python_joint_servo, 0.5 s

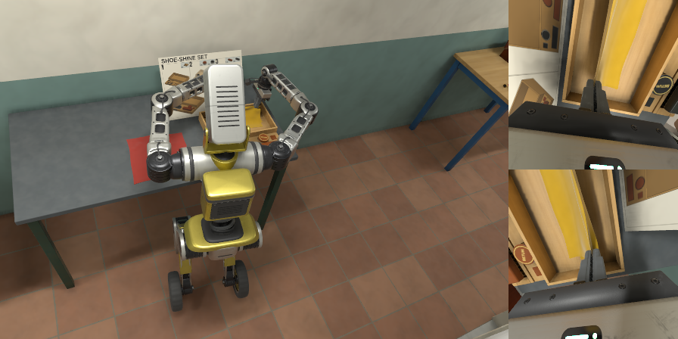R joints 90 47 -86 71 -84 91 -73, 537 -298 99, -1 14 -99, 99 14 1, 2. L joints 93 -3 -91 58 95 -83 -19, 506 -88 98, 3 -14 -99, -99 -16 -1, 2. Torso joints 310. Base. Camera -783 280 1337, 57 -29 -77, -25 -95 17
right.servo_j([1.576, 0.816, -1.506, 1.238, -1.462, 1.591, -1.281])
right.gripper.move(0.002)
left.servo_j([1.625, -0.059, -1.586, 1.020, 1.664, -1.448, -0.336])
left.gripper.move(0.002)
torso.move(0.310)
base.move(0.000, 0.000, 0.000)

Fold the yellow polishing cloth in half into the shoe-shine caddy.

right.servo_j([1.642, 1.001, -1.461, 1.528, -1.414, 1.684, -1.158])
right.gripper.move(0.000)
left.servo_j([1.698, 0.001, -1.524, 1.296, 1.690, -1.511, -0.110])
left.gripper.move(0.001)
